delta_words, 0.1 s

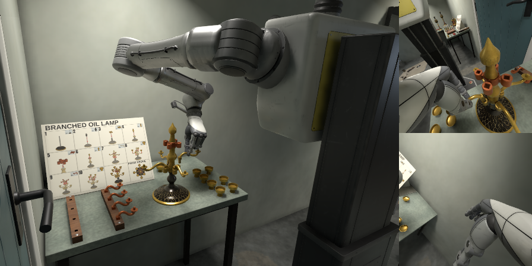R 248 55 1238, 6 100 3, -69 2 72, 104, tips 9 -10 133, 25 112 135, 7 113 135, -11 113 131. L -29 360 944, -25 96 -8, -51 -6 86, 0, tips 17 -40 134, 17 -59 136, 7 -48 68, -11 -46 60. Base. Camera 543, 1 28 96, 100 -5 0

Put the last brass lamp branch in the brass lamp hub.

R right 0 tipaway 0t500500500i500500500r500500500 L left 5 down 2 near 3 tipaway 0t500483494i504517492m500501500r500501501 B500500500
